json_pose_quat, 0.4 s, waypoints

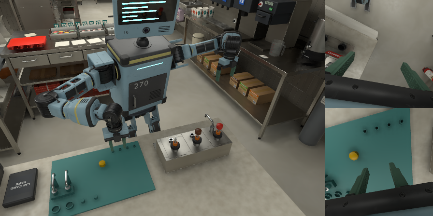R 383 -336 132, 1 0 -100, 22 97 0, 48. L 341 383 297, 0 0 -100, 0 100 0, 110. Base. Camera 1089 -547 906, -67 44 -60, 54 84 2
{"right": {"position": [0.383, -0.336, 0.132], "rotation": [0.003, 0.112, 0.994, 0.000], "gripper": 0.048}, "left": {"position": [0.341, 0.383, 0.297], "rotation": [0.000, 0.001, -1.000, 0.001], "gripper": 0.110}, "base": [0.000, 0.000, 0.000]}

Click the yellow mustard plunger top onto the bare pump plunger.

{"right": {"position": [0.344, -0.420, 0.067], "rotation": [0.000, 0.113, 0.994, -0.001]}, "left": {"position": [0.342, 0.383, 0.296], "rotation": [0.001, 0.001, -1.000, 0.000]}}
